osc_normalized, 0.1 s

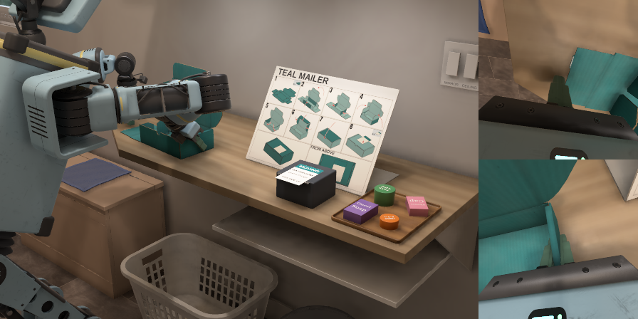R 577 -112 22, 63 -5 -77, -6 -100 1, 9. L 579 250 21, 0 -1 -100, -5 -100 1, 0. Base. Camera -672 -1470 738, 67 64 -38, 68 -73 -2

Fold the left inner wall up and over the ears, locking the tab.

[0.000, 0.000, 0.000, 0.000, 0.000, 0.000, 1.00, 0.000, 0.001, -0.004, 0.000, 0.000, 0.000, 1.00, 0.000, 0.000, 0.000]
